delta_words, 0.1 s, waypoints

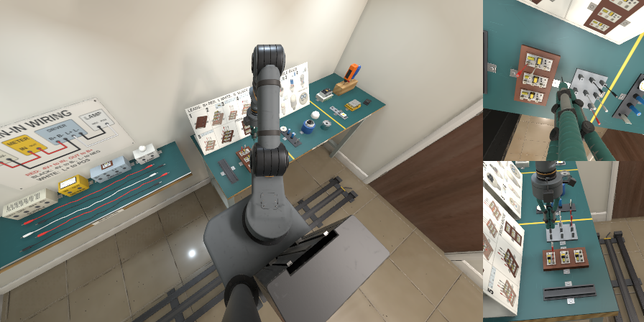R 76 763 638, 0 100 0, -4 0 100, 4. Camera 892, 0 85 53, 100 0 0

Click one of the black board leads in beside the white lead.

R left 36 down 11 near 23 tipaway 0 close 4
